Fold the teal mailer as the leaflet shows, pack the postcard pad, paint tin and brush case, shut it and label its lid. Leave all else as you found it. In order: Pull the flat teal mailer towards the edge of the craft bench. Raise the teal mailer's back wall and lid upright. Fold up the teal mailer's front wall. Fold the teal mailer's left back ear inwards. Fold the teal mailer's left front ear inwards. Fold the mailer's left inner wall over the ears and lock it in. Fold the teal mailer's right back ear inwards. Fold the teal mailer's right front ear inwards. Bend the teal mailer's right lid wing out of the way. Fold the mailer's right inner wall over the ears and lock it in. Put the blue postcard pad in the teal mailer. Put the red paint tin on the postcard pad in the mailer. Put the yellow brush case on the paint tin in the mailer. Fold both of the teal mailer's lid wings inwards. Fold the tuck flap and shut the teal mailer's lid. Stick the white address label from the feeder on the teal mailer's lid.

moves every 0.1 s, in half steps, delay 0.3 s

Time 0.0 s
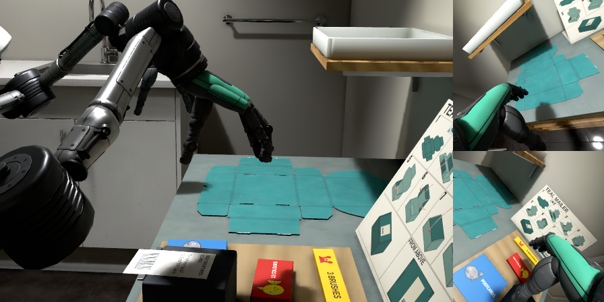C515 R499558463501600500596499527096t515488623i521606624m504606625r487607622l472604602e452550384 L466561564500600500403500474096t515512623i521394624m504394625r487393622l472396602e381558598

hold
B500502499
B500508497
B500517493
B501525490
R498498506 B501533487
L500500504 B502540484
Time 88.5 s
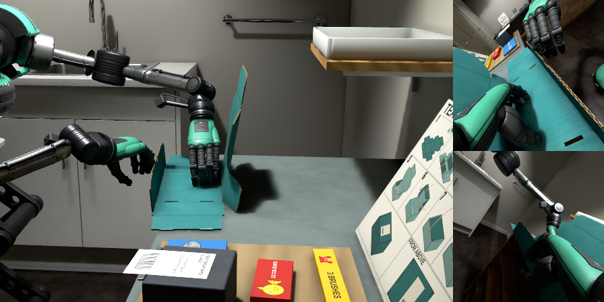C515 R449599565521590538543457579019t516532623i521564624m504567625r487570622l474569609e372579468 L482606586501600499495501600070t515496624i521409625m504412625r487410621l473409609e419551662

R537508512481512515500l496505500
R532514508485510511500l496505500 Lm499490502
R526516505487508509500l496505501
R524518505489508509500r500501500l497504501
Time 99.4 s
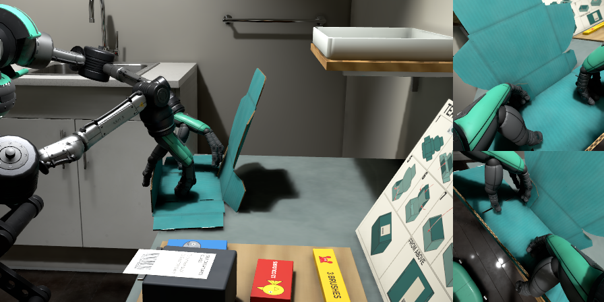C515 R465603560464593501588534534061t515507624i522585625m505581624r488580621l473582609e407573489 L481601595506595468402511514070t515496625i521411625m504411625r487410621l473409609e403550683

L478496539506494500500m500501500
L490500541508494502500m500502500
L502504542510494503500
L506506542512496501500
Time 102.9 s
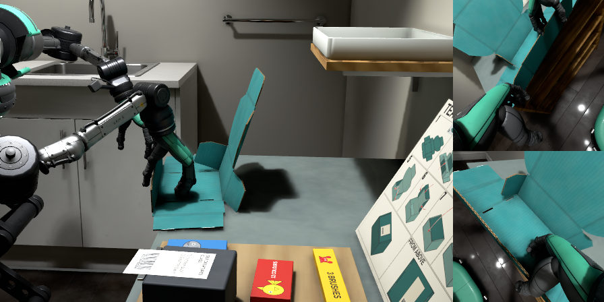C515 R465603560464593501588534535061t515508624i521585625m504581624r488580621l473582609e407573489 L439601623486599506409485538070t515496625i521411625m504410625r487410621l473409609e377537701

L538506498497482488500
Rt500495500i500506501m500510501r500512500l500509499 L542498502498496494500
Rl500512498 L544492503500508500500
L542490498502512504500
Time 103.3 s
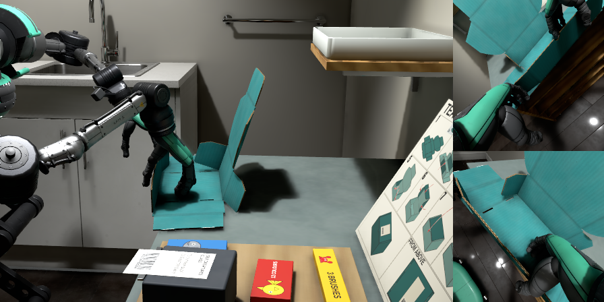C515 R465603560464593501588534535060t515508624i521585625m504581624r488580621l473582609e407573489 L444603620495600501403495522070t515496625i521411625m504411625r487410621l473409609e381540699

Rt500499500i500504500r499507500l500502500 L543492492502512504500
Rt500499500i500505500m499509501r499508500l499500500 L541492486500510504500
Ri499506500m499510501r499509500 L527496488500506502500
Rm499512501r499510500l500501500
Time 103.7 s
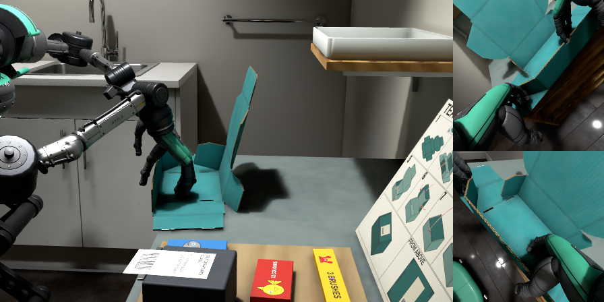C515 R464603560464593501588534534068t515503624i521587626m504585625r488587621l473593608e407573489 L452601620495600502404495526070t515496625i521411625m504411625r487410621l473409609e385541698

Ri500507500m499513501r499510500 Li501499500
R504502500500500500500i500508499m499513501r499510500 L504502500
Rm500514501r499510500
Ri500503499r500507500
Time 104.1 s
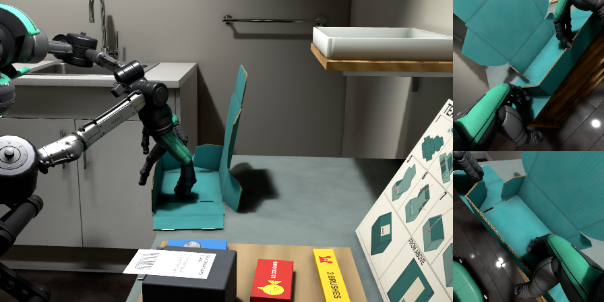C515 R464603560464593500588534534070t514502624i521589626m504586625r488589621l472593608e407573489 L456600618494600502405494530070t515496625i521411626m504411625r487410621l473409609e389541695

Ri500497500r500499500
Rm500509500
Rr500497500
R498508500r500497500
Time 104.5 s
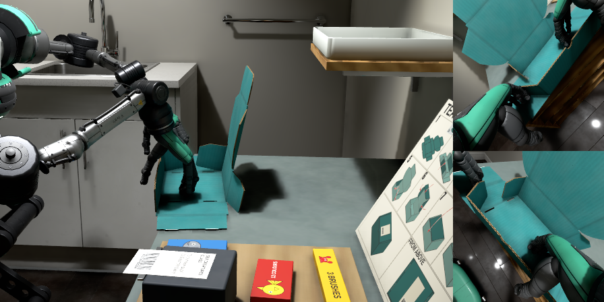C515 R465602560465594501588532534076t514502624i521595625m504592625r487596622l472593608e407573489 L457600618494600502405494530070t515496625i521411626m504411625r487410621l473409609e389541696

R496518500500498508500i500499500 L506500496500502502500
R492532498497498514500r500498500 L513500491500504502500
R490536497m501508501 L519496479500504502500
R488536497497500512500 L524494467502504502500i500499499
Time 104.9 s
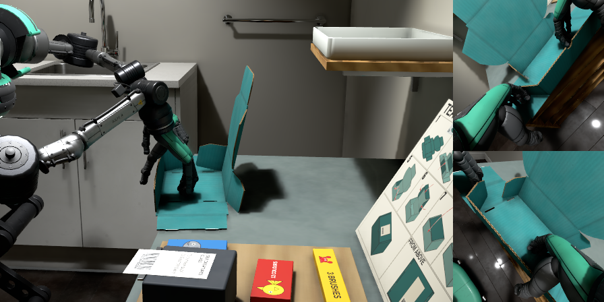C515 R465602560464593501588533534075t514502624i521592625m504592624r487593621l472593608e407573489 L457600618494600502405494530070t515496625i521411626m504411625r487410621l473409609e389541695

L523494457
Rm501509503r500500501 L515494453
L505496452
L497500452i500499500
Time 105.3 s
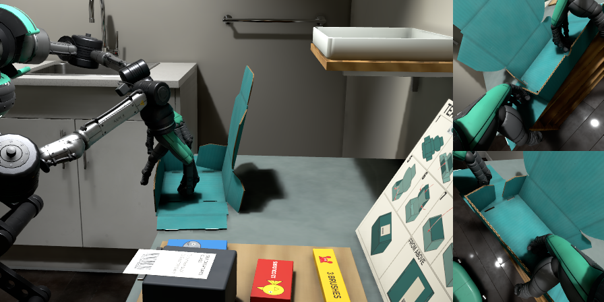C515 R465603560464593500588534534074t514502624i521591625m504591623r487592621l472593608e407573490 L461599612493600503406492533070t515496625i521411625m504411625r487410621l473409609e396543691

Rr500500502 L489504455
Rm500510503 L480506461
L476508467
Rm500511503r500501501 L475508475i500499501
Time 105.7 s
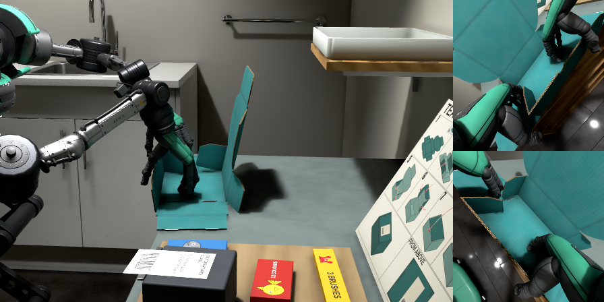C515 R465603560465594500588533534073t514502624i521591625m504591624r488591621l472593608e407573490 L460598603493600503406492532070t515496625i521410625m504411625r487410621l473409609e401544687

Rt501500500 L483504485e504498496
Rm500511503 L494502494
L502502498500500500500i501502500
hold
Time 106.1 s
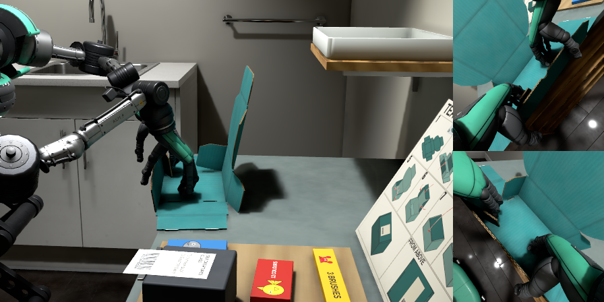C515 R465602560465594500588533534074t515502624i521591625m504591625r488591622l472593608e407573490 L454600597493600503406493532071t515496625i521409625m504411625r487410621l473409609e404546684

Rm500511503 Li501502500
L514500507
Rr499502500 L529496518
Rm500512503 L537490526
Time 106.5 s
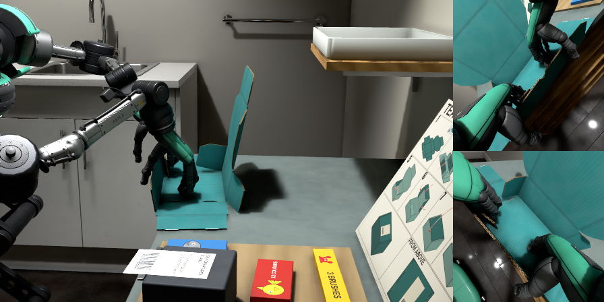C515 R465602560465594500588533534074t515502624i521591625m504591625r488591622l472593608e407573490 L454600596493600503406493532070t515496625i521410625m504411625r487410621l473409609e404546684

L532484530i500502500
Rr500502499 L524474527
Rt499501500 L515464521i499500500
L513456517500504500500i500499500
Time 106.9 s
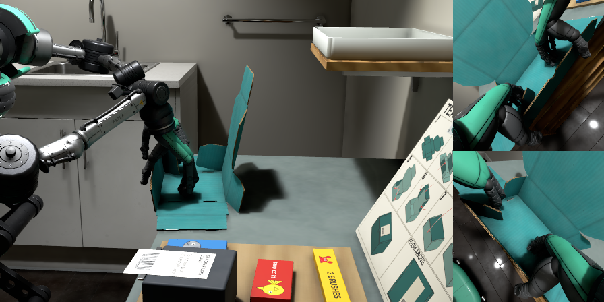C515 R465602560465594500588533534074t515502624i521591625m504591625r487591622l472593608e407573490 L459598600493600503406493532070t515496625i521410626m504411625r487410621l473409609e403545685

Rr500499500 L515452515500508500500i500499500
L523456509500520500500
L532468502498536500500
Rt500501500 L537484484498550500500e512488493
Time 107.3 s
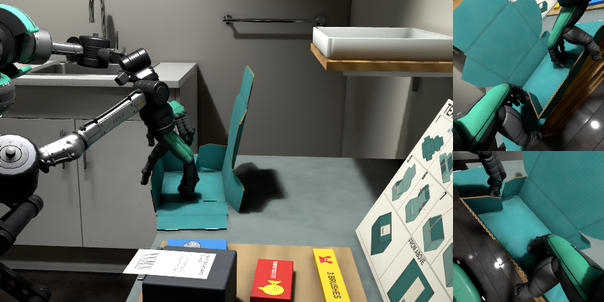C515 R465602560465594500588533534074t515502624i521591625m504591625r487593621l472593608e407573490 L462590605494600503406493534070t515496625i521411626m504411625r487410621l473409609e401542687

L540496468496556498500
L542500458496560498500
Rm501513502 L541504454496560498500
L537504452496560496500
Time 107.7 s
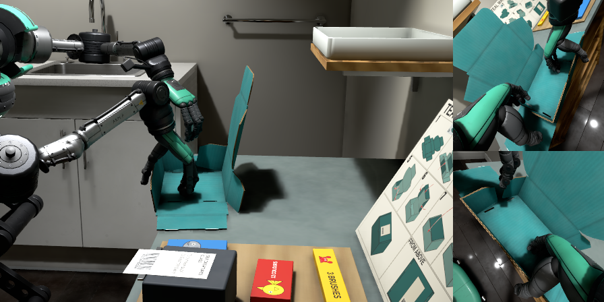C515 R465602560465594500588533534073t515503624i521591625m504591625r487592621l472593608e407573490 L469584602496600503423495564070t515496625i521411625m504411625r487410621l473409609e404539686

L535504456498558496500
L530506464500550498500
L524512469500544500500
L522524473502540500500
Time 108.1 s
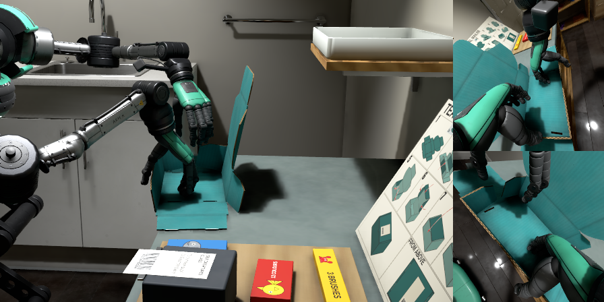C515 R465602560465594500588533534073t515503624i521591625m504591625r487592621l472593608e407573490 L476584594498600502453498588070t515496625i521411625m504411625r487410621l473409609e410541679

L519534475502538500500
Rt500499500 L515548483502526500500
Rm500512503 L508564494e503520484
L504572500500502500500e496522496
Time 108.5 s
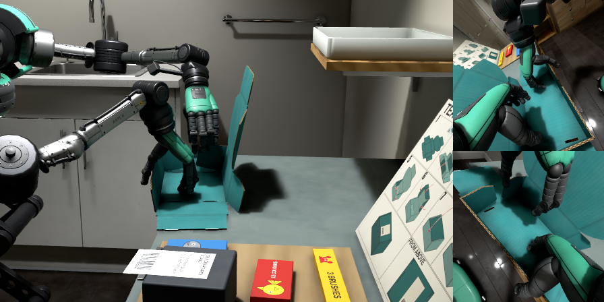C515 R465602560465594500588533534073t515503624i521591625m504591625r487592621l472593608e407573490 L480587587499600503483497599070t515496625i521411625m504411625r487410621l473409609e418544667

L502568502
L502556500
L502538500
L502528500
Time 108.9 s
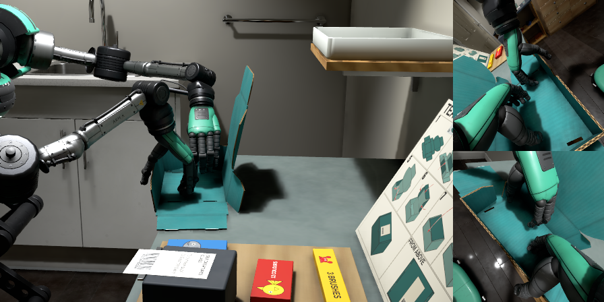C515 R465602560465594500588533534074t515502624i521591625m504591625r487592621l472593608e407573490 L481600586500600503492497600070t515496625i521411625m504411625r487410621l473409609e419548662

Rt500501500 L502530500
L502532502
Lm500498501
Lm500497501
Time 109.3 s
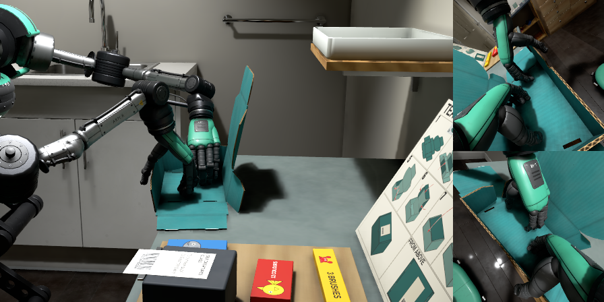C515 R465602560465594500588533534074t515502624i521591625m504592625r487592621l472593608e407573490 L481606586500600502492498600069t515496625i521411625m504412625r487410621l473409609e419551661

Rm501510503 Li500498500
Rt500499500i500501500m501511503r500501500 Lm500496501
R490526497499498516500t500493500i500506500m502517502r500506500l500505498
R490512497499496516500t500487499i500509501m502523500r500512500l500509496 Li499497500
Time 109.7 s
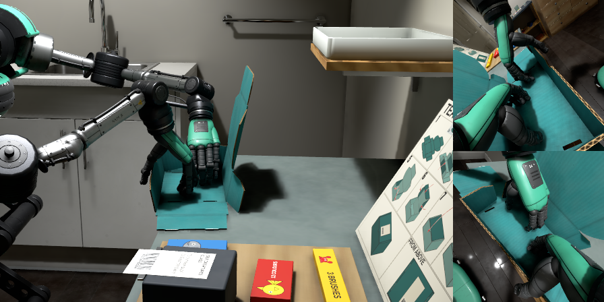C515 R465602560465594500588533534074t515502624i521591625m504592625r487592621l472593608e407573490 L481606585501600500492501600069t515496625i521412625m504413625r487410621l473409609e418552662

R490498497t500487498i500512499m502526498r500509500l500509495 Lt500500499m500495501
R494488500499496512500t500493499m502525497r500507500
R498470502502496504500i500503499m502521496r500504500 Li499496501m500494502
R496450498504498496500m501507497l499503498
R499440484509500484500m499491501 Lm499494502
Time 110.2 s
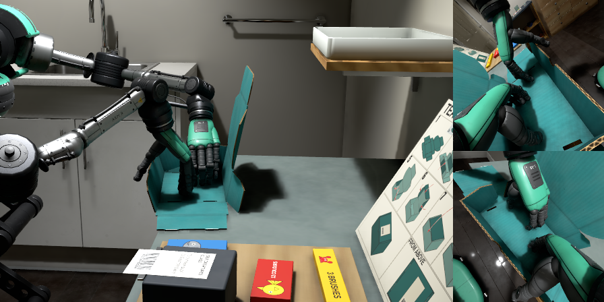C515 R463601559463593499587535535095t515491624i521602626m504601627r487602622l473600604e407573489 L481606585501600500492500600069t515496625i521412625m504413625r487410621l473409609e418552662

R504444468511502475500m499487502 Lm499494501
R519460443511504477500m499488502 L502530500t500500501
R535480418507508482500m499493501 Lm499493501
R549496409505510486500 Li498496499
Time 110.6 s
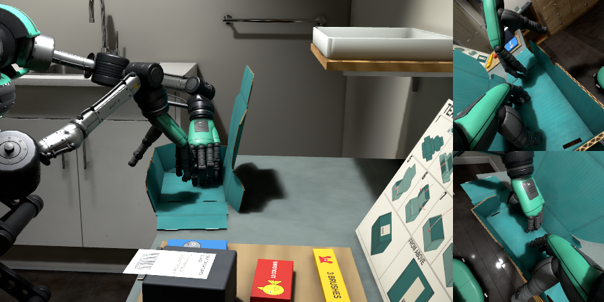C515 R462591559467594502588530537096t515489623i521604625m505618623r487606622l473600604e408571487 L482606586501600499492501600069t515496624i522411626m504412625r487410621l473409609e418552662

R557508411505510488500
R558528425505508488500
R557548441505506488500
R552562463503504490500 Li499496500m499492502
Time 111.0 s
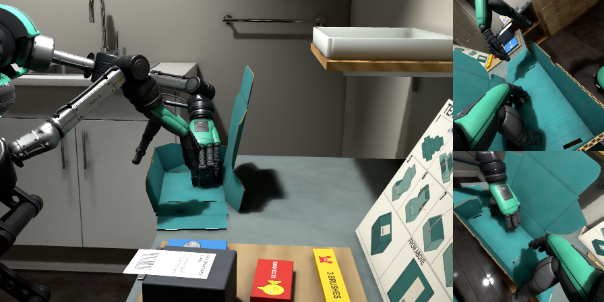C515 R470585542484598509594512533096t515489623i521604625m504606625r487606622l473600604e398568474 L482606586500600499492501600069t515496625i521412626m504412625r487410621l473409609e418552662

R543568480502502492500 Lt499499499
R534566494
R526560500
R522548499500498498500 Lm499491502
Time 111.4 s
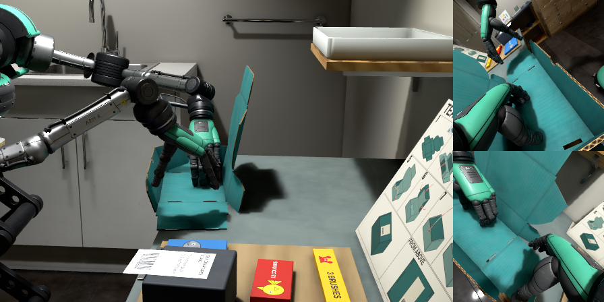C515 R481595531492599512595504530096t515489623i521604625m504605625r487606622l473600604e394571473 L482606585501600500492501600070t515496625i521411625m504412625r487410621l473409609e418552662

R522534501500494498500
R526520500500490500500 Lt500501501m498491502
R526516498500484502500
R526512496500480500500m500502500
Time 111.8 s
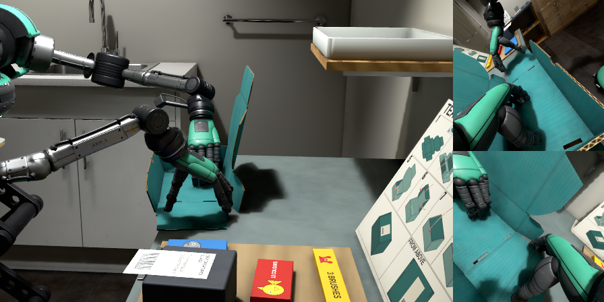C515 R485605530493599513595503530096t515489623i521604625m504605625r487606622l473600604e394573475 L482606586501600499492501600069t515495624i521411625m504412625r487410621l473409609e418552662

R526510496498478500500 Lm498491502
R526510496498478502500m500503500 Li500497500
R526510498500478504500 Lm498490502
R520510501500484504500m500506500 Lm499490502
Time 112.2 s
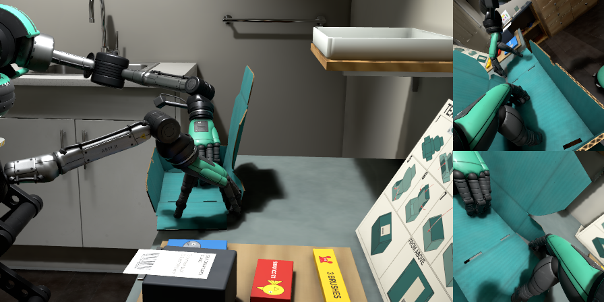C515 R490606530493599512591501541096t515489623i521604625m504603625r487606622l473600604e397573477 L482606586501600499492501600071t514496625i520410625m504411625r487410621l473409609e418552662

Rm499507500
Rm499507499
R504510500m500507499 Li500498500
Rm500507499 Lt501499499i501498500
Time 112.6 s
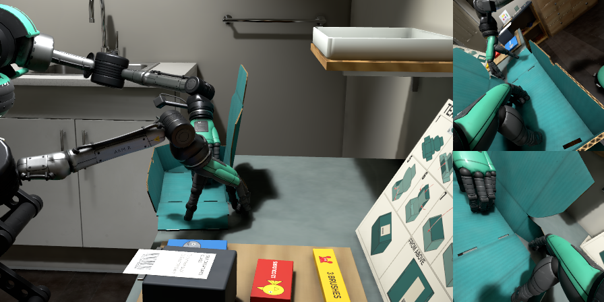C515 R494606529492599511585501553096t515489623i521604625m504602626r487606622l473600604e402571480 L482606586501600499492501600071t515496625i520410625m504411625r487410621l473409609e418552662

R508508500500496502500 Lm499489502
R514508503500492502500
R516506503498490504500 Lt500501500m498489502
R516504501498490504500
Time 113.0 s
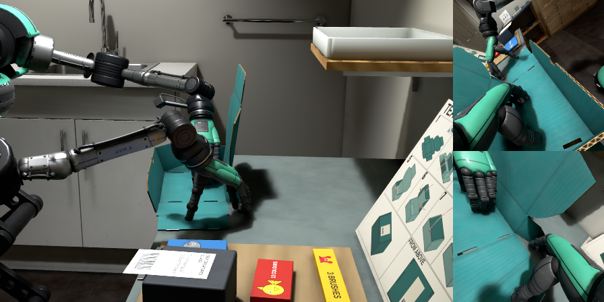C515 R494607529492599511584501554096t515489623i521604625m504605625r487606622l473600604e402571480 L482606586501600499492501600070t515495624i521410625m504411625r487410621l473409609e418552662

R516504501500490502500 Li500499500
R516504503500490502500m500502500
R516504503498490502500
R516504505498492500500m500501500
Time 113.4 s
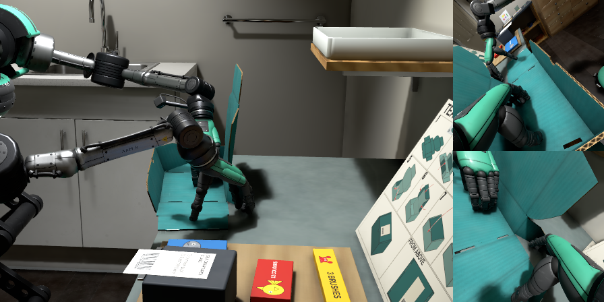C515 R496607530491599509581502559096t515489623i521604625m504608625r487606622l473600604e404570482 L482606586501600499492501600070t515496624i521410625m504411625r487410621l473409609e418552662

R516506505500492500500m500500499 Li501499500m497488502
R516506503500492500500
R514504505498492500500 Li501500500
R514504507498492500500m500501500
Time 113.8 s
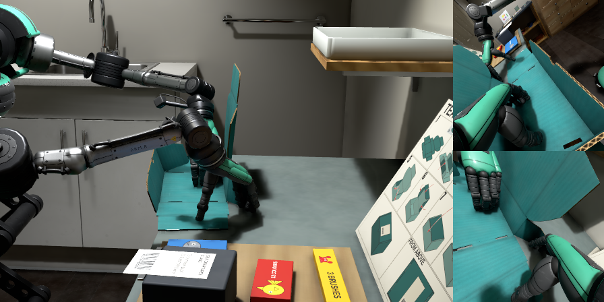C515 R499606531491599508577502564096t515489623i521604625m504608625r487606622l473600604e407569485 L482606586501600499492501600071t515496624i521410625m504411625r487410621l473409609e418552662

R514504507500492500500
R514504507500492500500
R514504507498492500500 Lm497487502
R514504509498492500500
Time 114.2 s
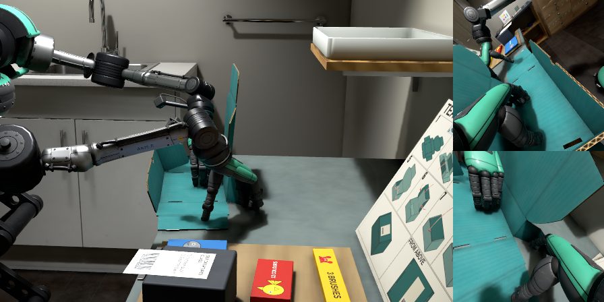C515 R501607532491599507573502569096t515489623i521604625m504606625r487606622l473601604e410568487 L482606586501600499492501600071t515496624i521410625m504411625r487410621l473409609e418552662

R512506509500492500500
R512506509500492500500 Li501500500m496487502
R512504509498492500500
R511504511498490500500i500502499 Lm496486502
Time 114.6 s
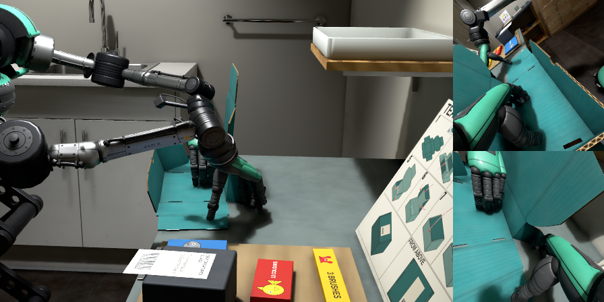C515 R503607533491599506569502573096t515489623i521604625m504605625r487606622l473601604e412566490 L482606586501600499492501600071t515496624i521410625m504411625r487410621l473409609e418552662

R511506511500490500500i500503499 Li501501500
R511504511500492500500i501504499
R509504511498494500500m501500500 Li500501500
R507504510498494500500i501505498m500499500
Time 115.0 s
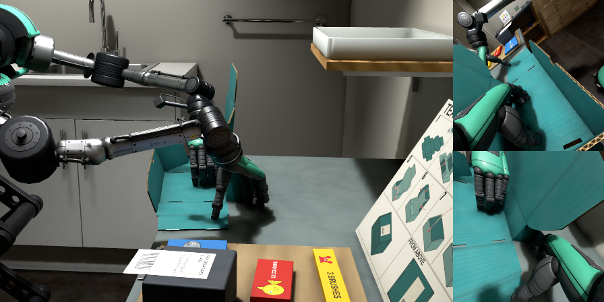C515 R504607535491600505563502578096t515489623i520602625m504606625r487606622l473601604e415565494 L482606585501600499492501600071t515496624i521410625m504411625r487410621l473409609e418552662

R507504510500494500500i501505498 Lm497485502
R507504510500496500500i501505498
R505504512500496500500i501506498
R505504512i501507497
